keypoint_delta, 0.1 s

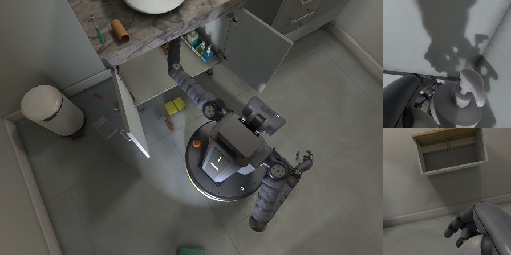R 719 1336 305, 19 45 87, 88 -47 5, 22, tips 14 22 124, 15 73 125, 6 44 74, -10 40 66, -21 39 59. L -20 1255 1235, 65 57 50, 61 1 -79, 81, tips 15 0 125, 21 -97 124, 4 -94 126, -13 -94 122, -27 -94 107. Base. Camera 1621, 1 94 33, 100 -1 0

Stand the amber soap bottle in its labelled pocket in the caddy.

R500500500504498500496502500t500500500i500500500m500499500r500500500l500500500 L500500500497500504503500496t500500500i500503502m500500500r500500500l499499500 B500500500
